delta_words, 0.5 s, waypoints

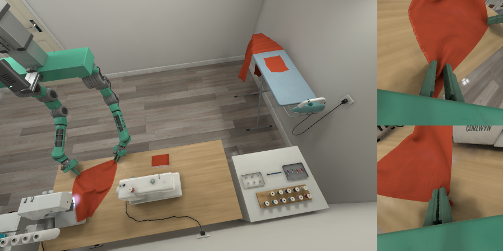R -1000 1370 263, 57 57 -59, -72 0 -70, 2. L -711 1368 382, -47 57 -67, -82 -1 57, 18. Base. Camera 1377, -3 88 47, 100 4 0

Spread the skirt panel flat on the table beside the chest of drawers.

R left 10 up 50 away 40 tipaway 0 close 2 L left 10 up 50 away 30 tipaway 0 close 10 B500500500
